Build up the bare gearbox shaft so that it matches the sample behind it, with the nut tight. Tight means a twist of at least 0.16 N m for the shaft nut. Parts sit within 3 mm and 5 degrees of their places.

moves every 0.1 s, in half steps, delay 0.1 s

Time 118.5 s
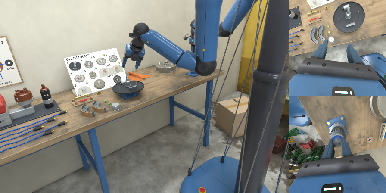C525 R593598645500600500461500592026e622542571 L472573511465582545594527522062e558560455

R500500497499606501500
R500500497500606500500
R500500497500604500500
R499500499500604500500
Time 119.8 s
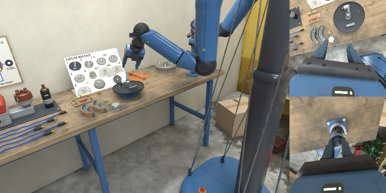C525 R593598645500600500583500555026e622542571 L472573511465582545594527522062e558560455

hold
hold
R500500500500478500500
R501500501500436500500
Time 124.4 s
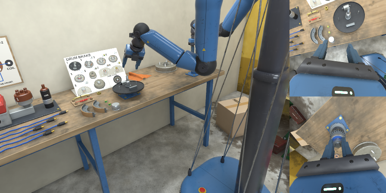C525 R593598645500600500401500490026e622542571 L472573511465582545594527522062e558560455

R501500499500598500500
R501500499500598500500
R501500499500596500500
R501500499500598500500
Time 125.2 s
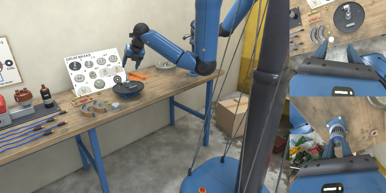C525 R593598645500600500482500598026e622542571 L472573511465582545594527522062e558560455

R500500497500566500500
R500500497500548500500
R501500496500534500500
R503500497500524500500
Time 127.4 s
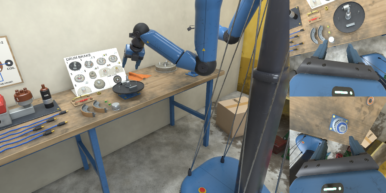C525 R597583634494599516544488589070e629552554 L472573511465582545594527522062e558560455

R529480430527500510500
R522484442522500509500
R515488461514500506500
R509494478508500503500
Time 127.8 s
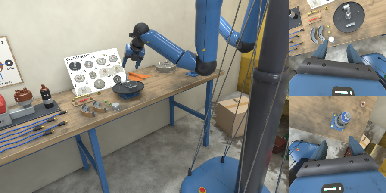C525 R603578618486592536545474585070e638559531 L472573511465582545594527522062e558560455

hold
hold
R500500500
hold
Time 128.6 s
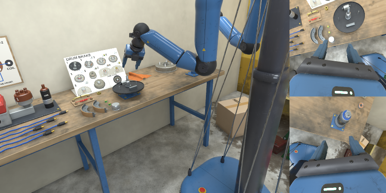C525 R604577615484591539546471584070e640560526 L472573511465582545594527522062e558560455

hold
hold
hold
hold
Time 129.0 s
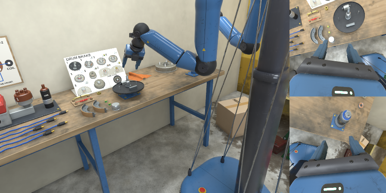C525 R604577615484591539546471584070e640560526 L472573511465582545594527522062e558560455

hold
hold
hold
hold
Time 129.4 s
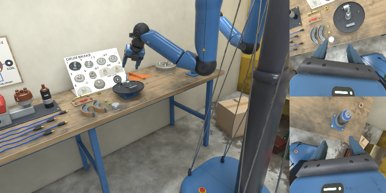C525 R604577615484591539546471584070e640560526 L472573511465582545594527522062e558560455

done
